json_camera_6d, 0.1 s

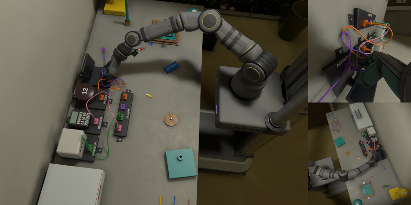R -231 -136 1163, -76 14 63, -11 94 -33, 0, tips 13 33 89, 16 44 91, 6 38 52. Base. Camera 1047, 4 -44 -90
{"arm": {"position": [-0.231, -0.136, 1.163], "rotation": [0.640, 0.320, 0.698, -0.106, 0.937, -0.332], "gripper": 0.000, "thumb": [0.013, 0.033, 0.089], "index": [0.016, 0.044, 0.091], "middle": [0.006, 0.038, 0.052]}, "base": [0.000, 0.000, 0.000]}

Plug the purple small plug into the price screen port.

{"arm": {"position": [-0.230, -0.139, 1.169], "rotation": [0.663, 0.352, 0.660, -0.110, 0.919, -0.380], "gripper": 0.000, "thumb": [0.017, 0.049, 0.079], "index": [0.019, 0.028, 0.079], "middle": [0.006, 0.038, 0.052]}, "base": [0.000, 0.000, 0.000]}
